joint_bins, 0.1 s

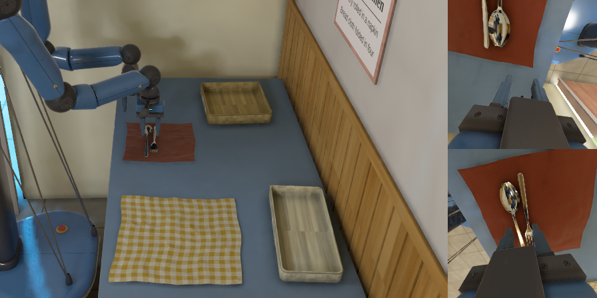R joints -32 16 79 0 -94 -57, 467 23 50, 0 0 -100, 100 -2 0, 41. L joints -7 -6 106 0 -100 -84, 396 177 55, 0 0 -100, -100 2 0, 43. Torso joints 762. Base. Camera 493 -1739 1201, 11 81 -57, 99 -10 6

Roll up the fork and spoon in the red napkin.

132 118 142 128 125 124 115 124 129 125 128 129 132 115 128 128 128 128
